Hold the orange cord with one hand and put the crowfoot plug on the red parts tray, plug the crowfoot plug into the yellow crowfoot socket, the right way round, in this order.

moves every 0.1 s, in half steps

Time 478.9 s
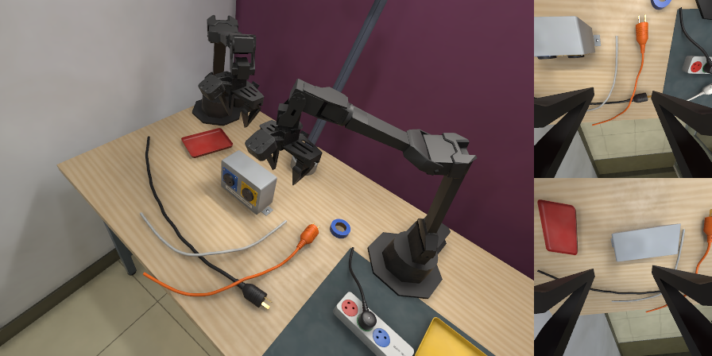C546 R494627428500600502567502426066 L526627376502600500566498425066

R499482502496500499462 L501484498500500506460
R490490494490492499500 L502490491
R473500480483478499500 L503500481499500510500
R454520459474460499500 L503520466498502512500
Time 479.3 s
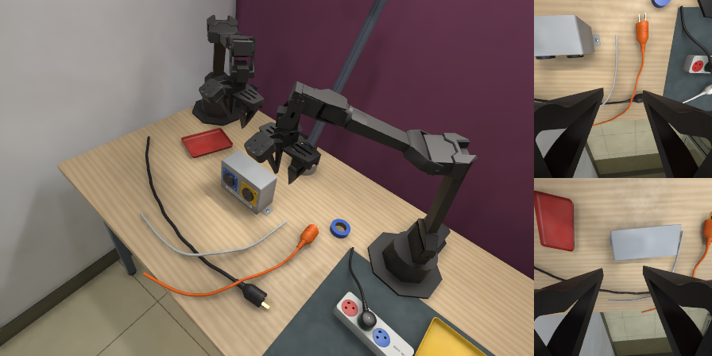C546 R493629427500600501571501430045 L526628376502600500566498425044

R435534440466446500500 L501536452498502514500
R427554426462436499500 L501550443497504516500
R424576416462430499500 L499560439496504515500
R424584413462428499500 L497566438496504515500
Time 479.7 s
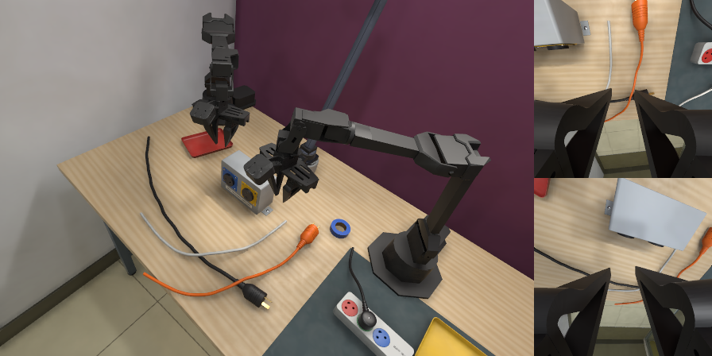C546 R482642414504599484593490465028 L526640367497600498564500423026

R424580410460428498500 L495568438497504516500
R424576407460430498500 L490574437496506515500
R423568402459430499500 L489584436
R423564402459430499500 L490586437497506510500
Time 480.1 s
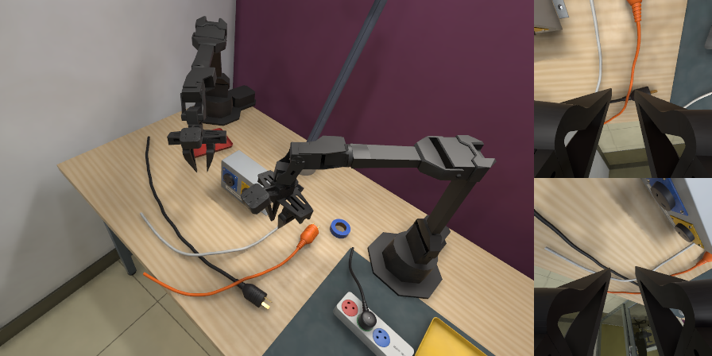C546 R471656400515594468599487509028 L524654358492600496561502421026

R423568404459428499500 L491586435497506510500
R426566404460428498500 L493588437497506510500
R428564406460430498500 L493586440497504510500
R439566407463436498500 L491586448497504510500
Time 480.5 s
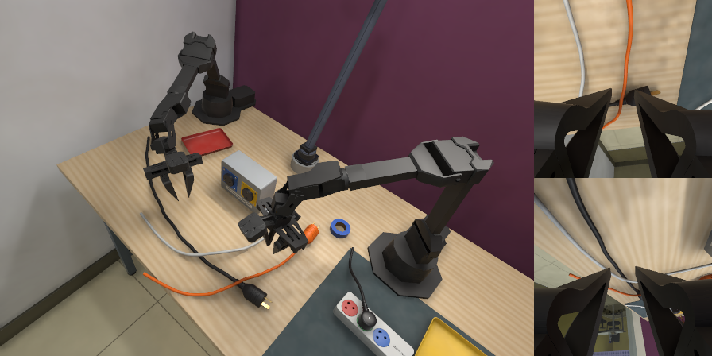C546 R460671386531587461586493551028 L523669349488599495558503419026

R457570412467444499500 L492586460
R486566420476458498500 L492576472
R514554433483474499500 L493562484499498504500
R528530451 L493540489
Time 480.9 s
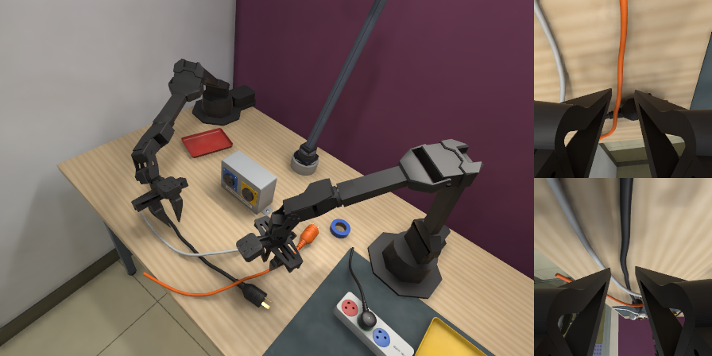C546 R456685375540583461573497569028 L522682345486599495558504418026

R527504468490494499500 L496520492
hold
L498498493
hold
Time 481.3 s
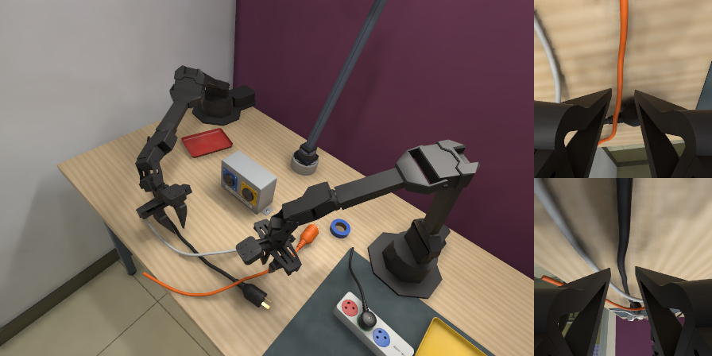C546 R459688374541582461571497570028 L522684345485599495558504418026

R508474481490494499500 L490500494499498504500
R520478470491486498500 L480508493500496506500
R528490466491484498500 L478522495
R534500469 L483536496503496503500
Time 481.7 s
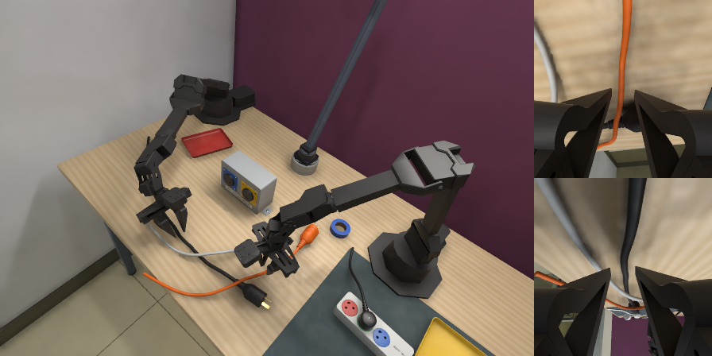C546 R461689371544582462568497573028 L522686345485599495558504419026

R530500473 L487540494
R521492481494496500500 L489540491
R512482486 L492528488
L495516491
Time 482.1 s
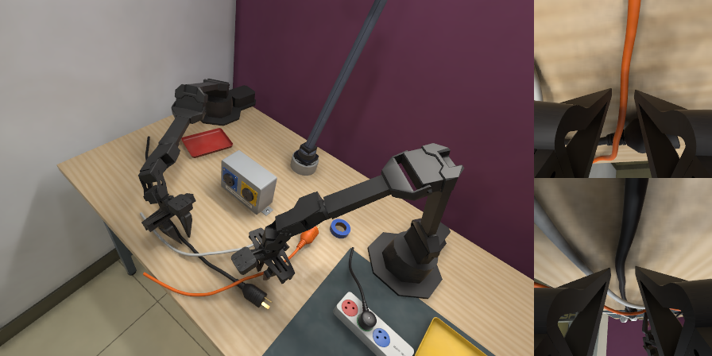C546 R464692369545582464566497575028 L520694345485599496559505420026

R502472491 L496504492499498502500
hold
hold
R502472491494500500472 L497498495499500502474
hold
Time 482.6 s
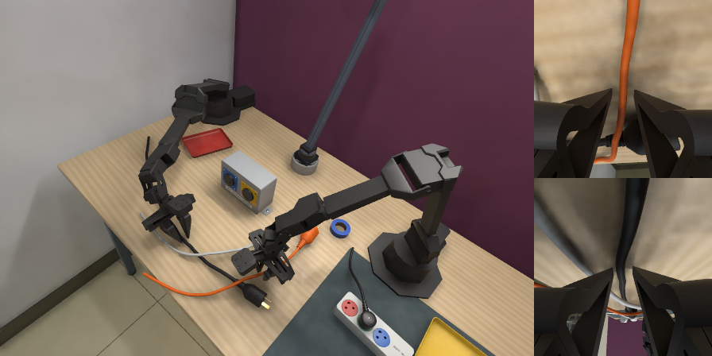C546 R464692369545582464566497575017 L520694344486599495560505420020

hold
L492498501
hold
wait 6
L487478503500500506500
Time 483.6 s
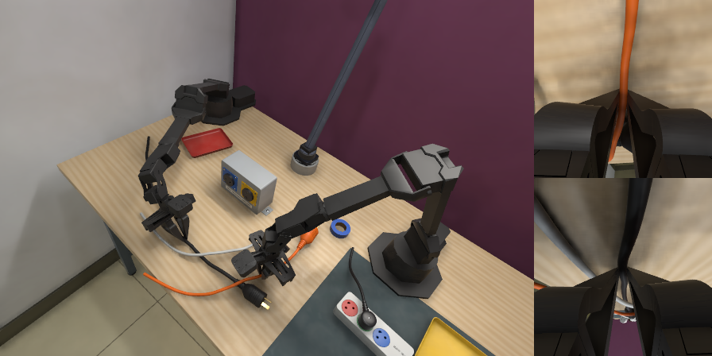C546 R464692369545582464566497575009 L521694344486599495560505420006

L481444505501500511500
L478418505
L479396503500502513500
L480394502
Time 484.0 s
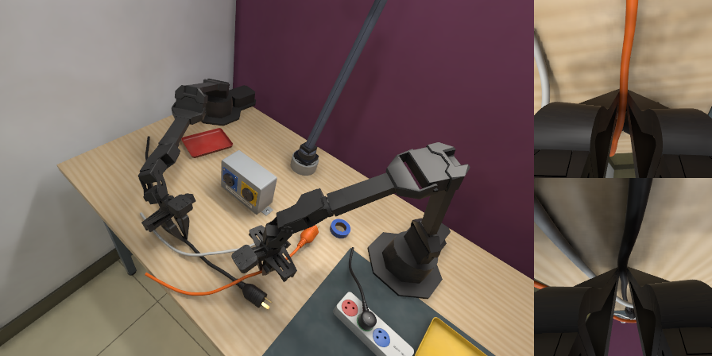C546 R464692369545582464566497575009 L520687344486599496560506420006

L483402501
L485418503
hold
hold
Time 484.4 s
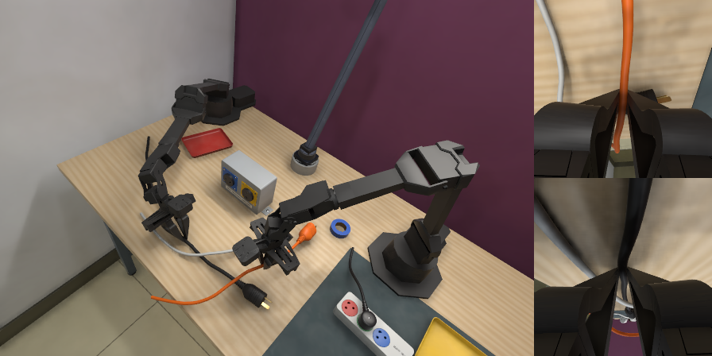C546 R464692369545582464566497575009 L520680344485599496560506420006

hold
hold
hold
R482454506492504501500
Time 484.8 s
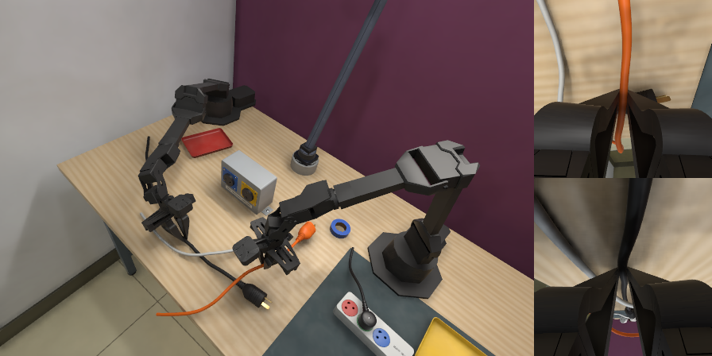C546 R464692369545582464566497575009 L520680344485599496560506420006

R459440523489506501500
R439442551492506501500
R418450570493508502500 L485470503
R405458579 L488498508499504507500
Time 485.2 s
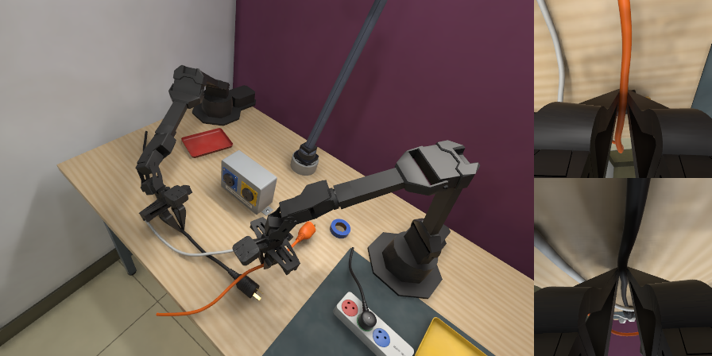C546 R459690377545581462566498575009 L520680344485599496560506420006

R406462578493510502500 L493530512500504503500
R418458567 L497552513
R436452551490508502500 L501564511
R461448528 L499556507499502502500
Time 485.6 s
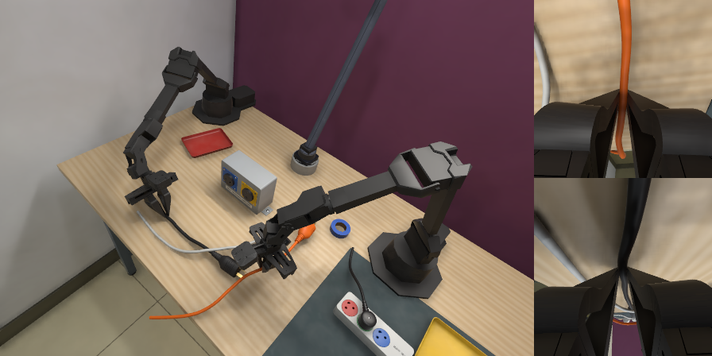C546 R447691388543582462569497572009 L520687345485599496559506420006

L496546505
L496528505499500502500
hold
R494452492 L495500506
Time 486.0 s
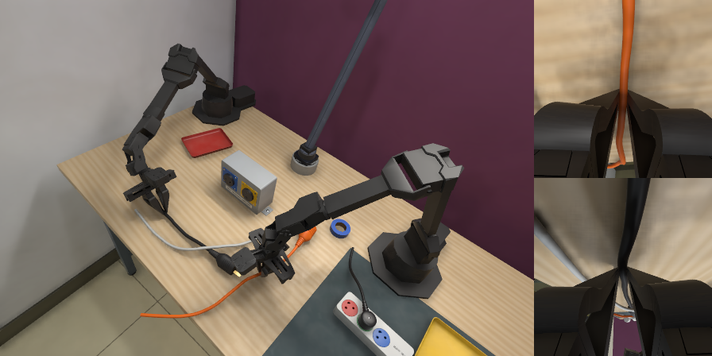C546 R446691390543581461570497572009 L520693345486599496560505420006

hold
hold
L495494506500502503528
hold
hold
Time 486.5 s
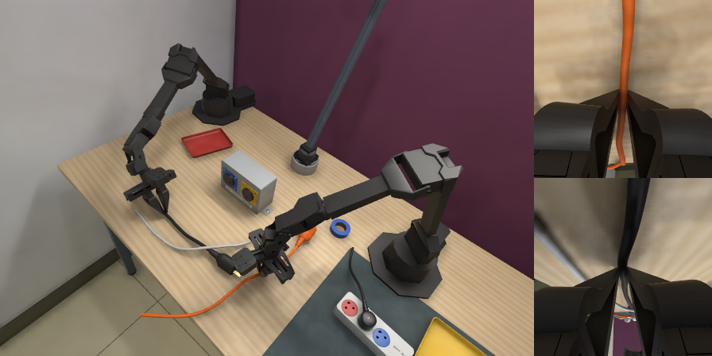C546 R446691390543581461570498572009 L520694345486599496560505420006

hold
hold
hold
hold
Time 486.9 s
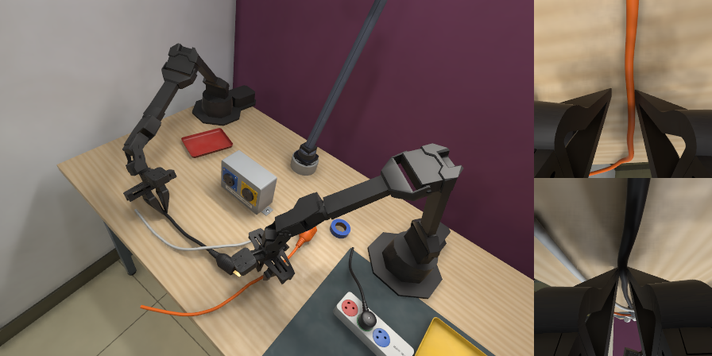C546 R446691390543581461570498572009 L520694345486599496560505420030

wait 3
L493486505499502504500
L489450507499502507500
L478416513499504510500
L457414539499510510500
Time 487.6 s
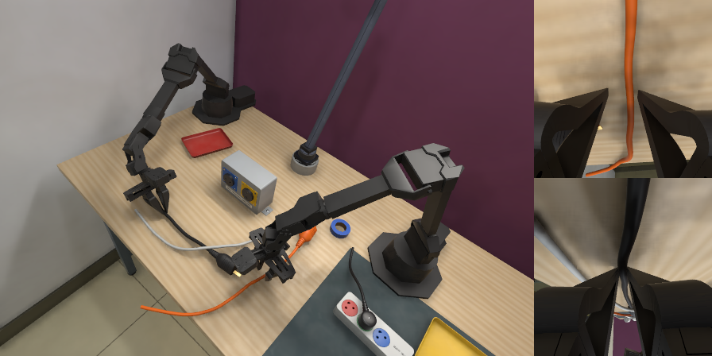C546 R446691390543581461570498572009 L521693345487599496560505420034

L429430569498516509500
L415456598498522506500
L410478610499524504500
L418498598499522504500
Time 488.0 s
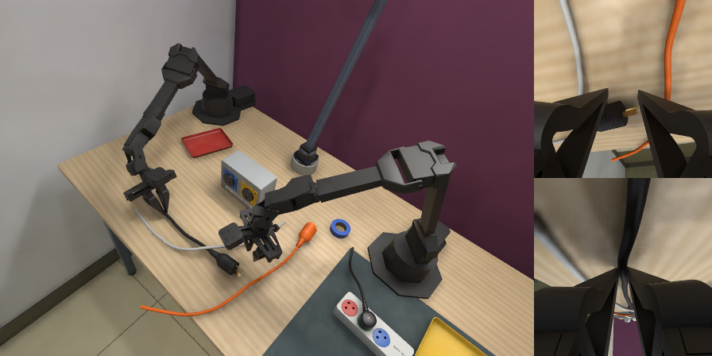C546 R446691390543581461570498572009 L511685357485599497552505415034

L433516574499516507500
L457536545500508506500
L479544522500504503500
L488532508
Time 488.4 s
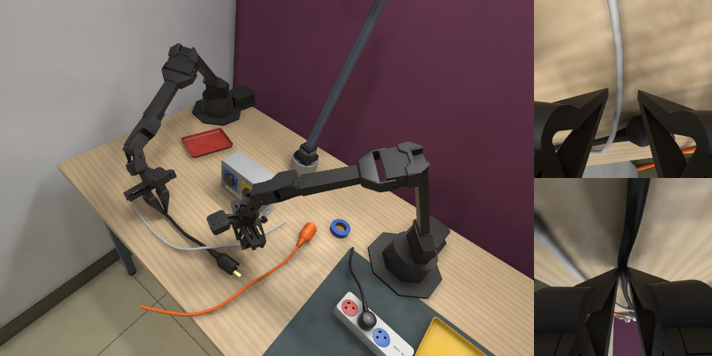C546 R446691390543581461570498572009 L504691366485599498546505411034

hold
hold
hold
L495496503500500503466
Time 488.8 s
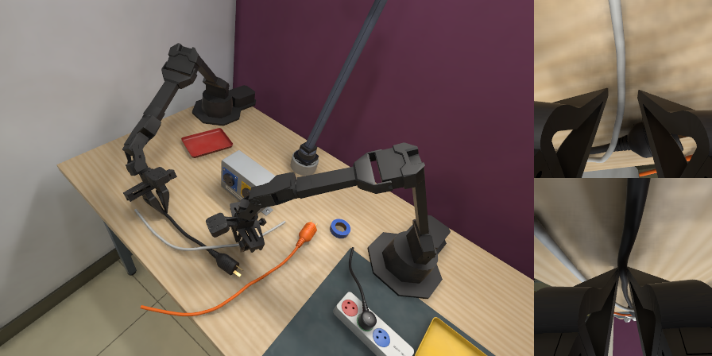C546 R446691390543581461570498572009 L504694366485599498545505411034

hold
hold
hold
hold
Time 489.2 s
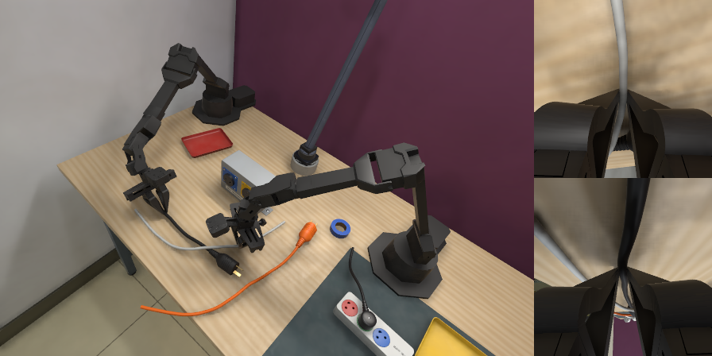C546 R446691390543581461570498572009 L504694366485599498546505411007

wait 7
L492476504500500506500
L486440501502500510500
L485408503501500511500
L484384507503502513500
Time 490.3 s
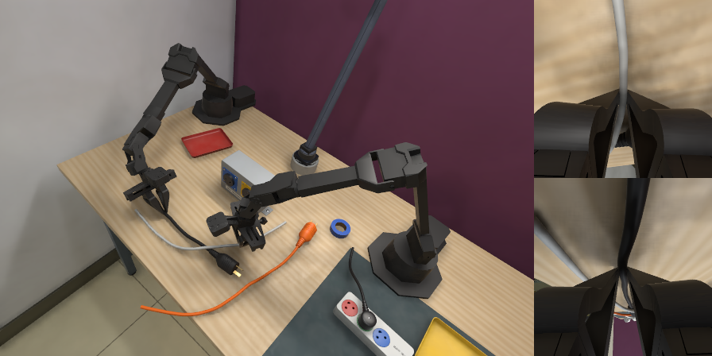C546 R446691390543581461570498572009 L504691366486599498546505411006

L481376510501504514500
L485384511
L488402511
L488422511
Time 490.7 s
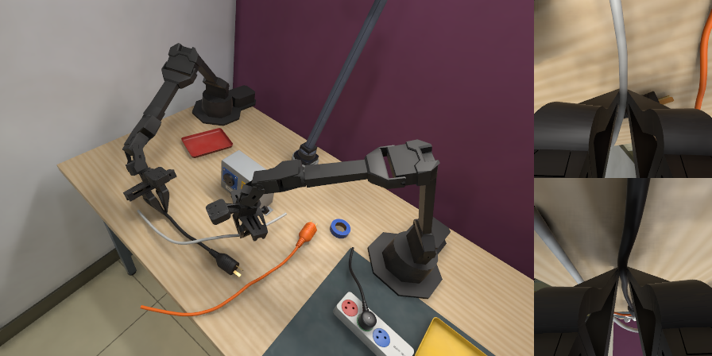C546 R446691390543581461570498572009 L504680366485599498545505411006

hold
hold
hold
R477452512490502502500
R461452538
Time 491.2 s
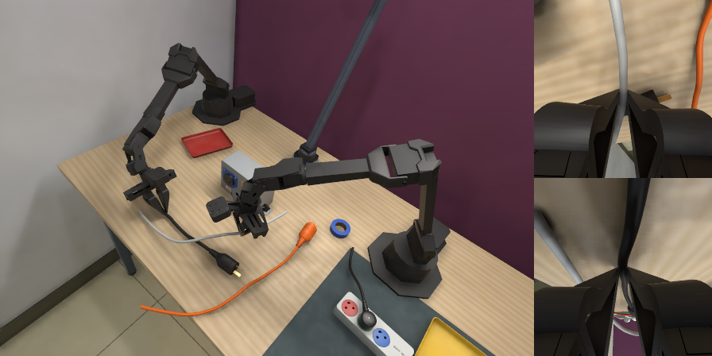C546 R446691391543581461570498572009 L504678367485599498545505411006

R440452565492504501500
R423452582 L488460505
R419456594492508501500 L498480493499502510500
R423460598492508504500 L510504482501500508500
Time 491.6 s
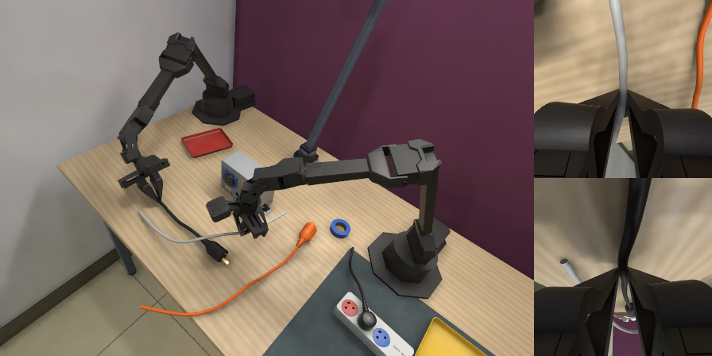C546 R439690401543581461570497572009 L504678367485599498545505411006

R437464588492508504500 L523536472499498504500
R450464573492508504500 L525558467499498502500
R466466547 L517560473499496502500
L506556484
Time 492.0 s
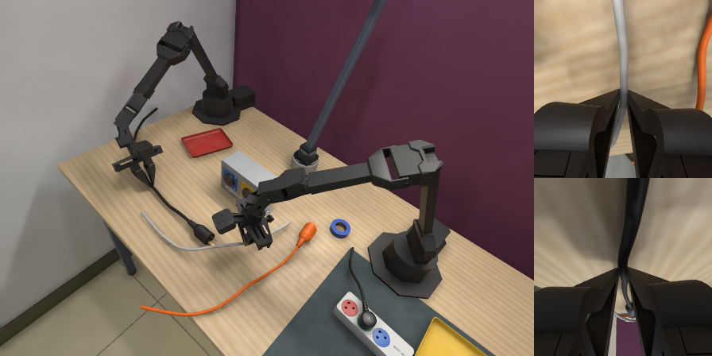C546 R429690417542581459573497569009 L508688363485599498545505411006

L501540493
L497518495
R495464493
hold
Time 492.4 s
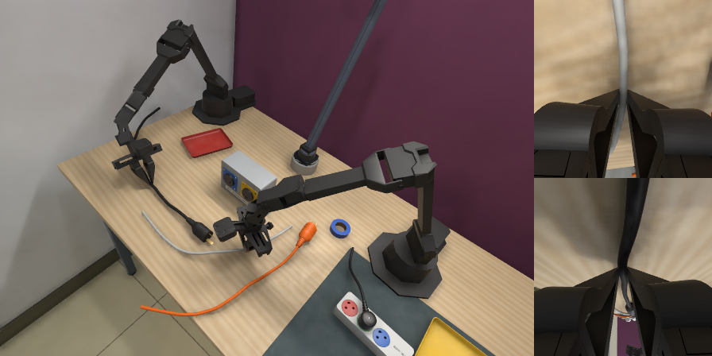C546 R429690418542581459573497568009 L509694363485599498545505411006

R495464493492500504540 L497492495500498503527
R495464493492500504540
R495464493492500504540
R495466493493500505537
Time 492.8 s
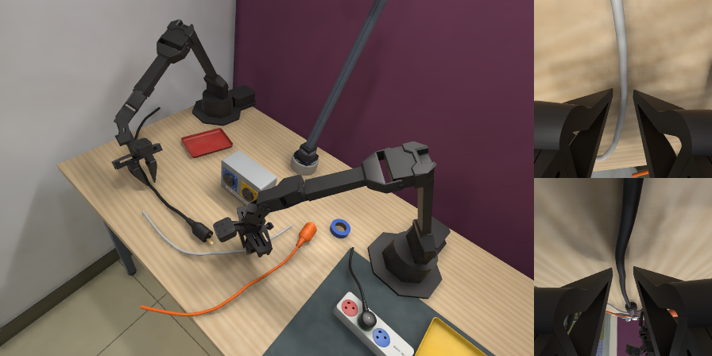C546 R429690418542581458573497568028 L509694363485599498545505411028

hold
hold
hold
hold
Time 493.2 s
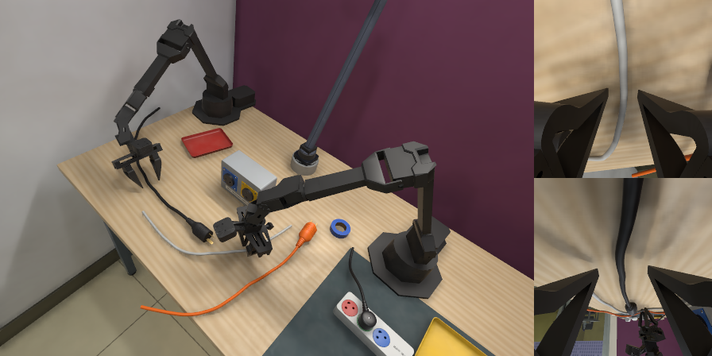C546 R429690418542581458573497568056 L509694363485599498545505411033

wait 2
R498462490492500504500 L494484495
R514446478 L488446495499498507500
R536430460489498504500 L482412487499498510500
R569434433492496506500 L472408453501496511500
R596446408498492509500 L461424413501490511500
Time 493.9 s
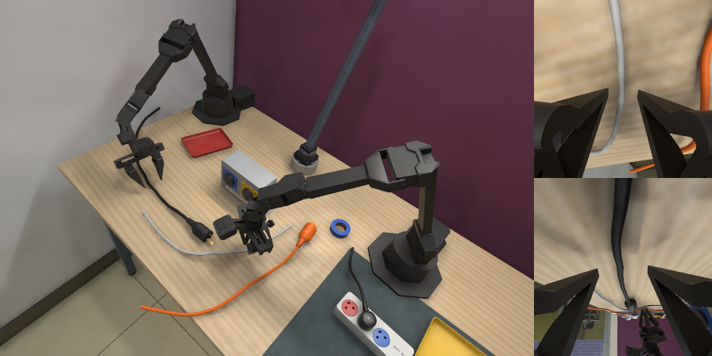C546 R431688416542581458573497568056 L509691362487599498546504411033

R614454389503488513500 L458452373501486508500
R622464383505486512500 L456468353502482507500
R622472383507486514500 L458480350500482506500
R619470383507488514500 L461484357500484506500
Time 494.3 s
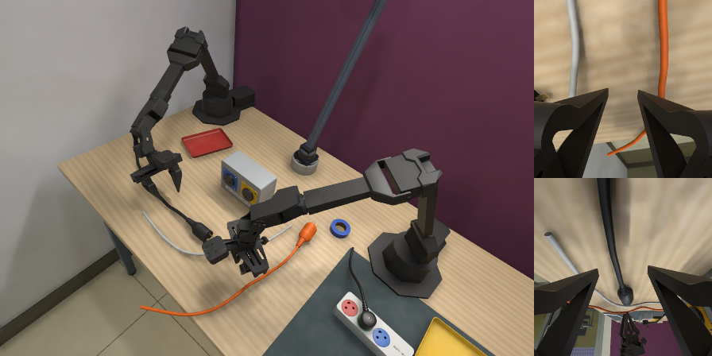C546 R451684399540585465570497572056 L504686342485599498552506415033

R615470385506488515500 L464496378499486507500
R611470389504488514500 L469512406499490507500
R597470404503490513500 L481532442498492506500
R577470424501492508500 L490542471499496504500
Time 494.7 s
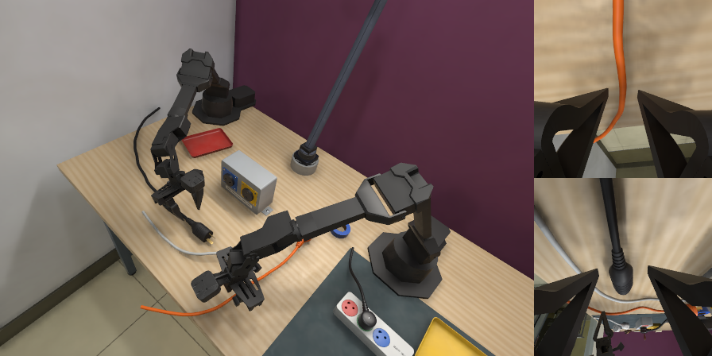C546 R466683385536589471566497575056 L501688327485599497557506418033

R547472450 L492530488
L497516495
R503474484
hold
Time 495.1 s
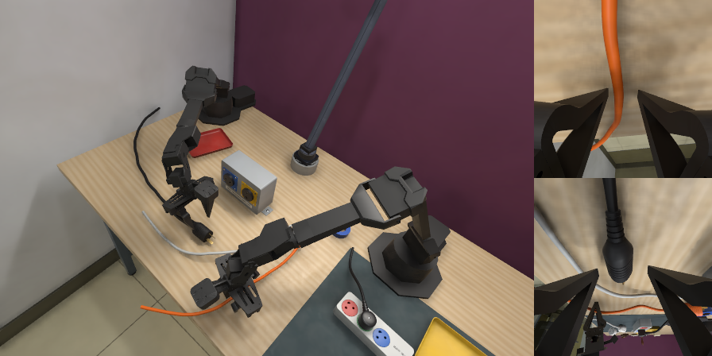C546 R475682378535590475563497577056 L501694325484599496558506419033

R496476489 L497496495499498502466
R494490485491502498500
R493506481488502493500
R504518477486500491500 L494496500
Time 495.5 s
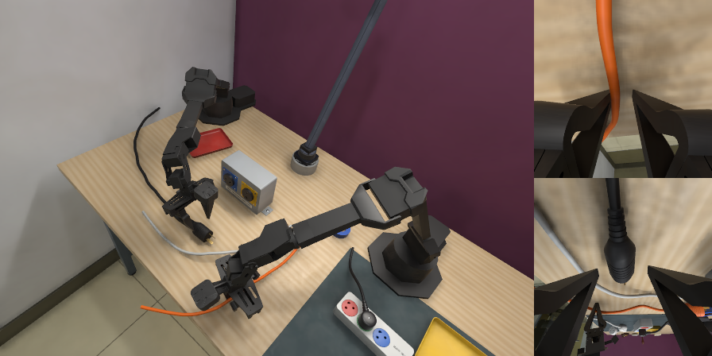C546 R475683377535590473564498577056 L501694324485599496559506419016

R514528478488500493500
R518522476488500495500
R522512474 L494496500500500503500
hold
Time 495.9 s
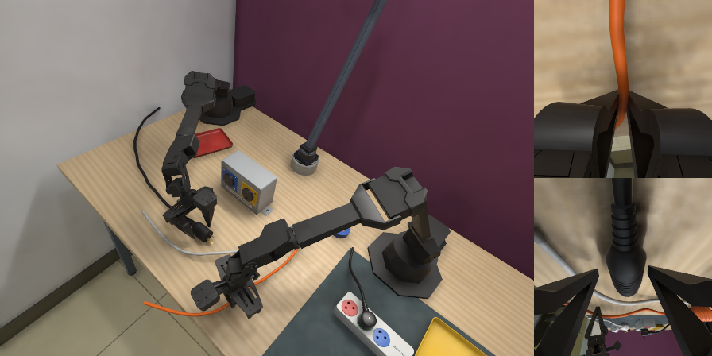C546 R476690374538587470564499577056 L501694324485599496559506419004

R515486482
hold
hold
R503472490493500499460
